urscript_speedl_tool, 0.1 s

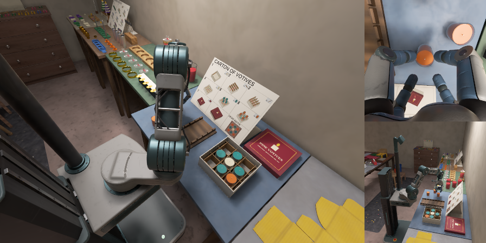R -8 588 705, 0 100 0, 11 0 99, 53, tips 0 -36 158, 36 0 157, 0 36 157, -36 0 157. Base. Camera 694, 3 73 68, 100 -4 0

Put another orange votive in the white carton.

speedl(in_tool([-0.004, 0.001, 0.061, 0.00, 0.00, 0.00]), a=5)
rq_move(157)
set_thumb([0.000, -0.025, 0.000])
set_index([0.024, 0.000, 0.005])
set_middle([0.000, 0.025, 0.000])
set_ring([-0.025, 0.000, 0.005])
set_base([0.000, 0.000, 0.00])
